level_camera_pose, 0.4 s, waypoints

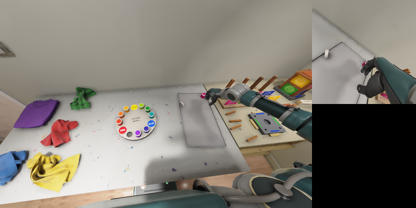R 357 548 445, -1 100 1, -6 -1 100, 35, tips 15 22 125, 24 72 125, 6 72 125, -10 40 66, -21 39 59. Base. Camera 654, 0 79 61, 100 0 0
R589637361499600501494499600035t500500500i500500500m500500500r500500500l500500500 B500500500

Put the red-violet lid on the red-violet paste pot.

R562641368485599503456490589051t500492500i500507500m500507500l501499499
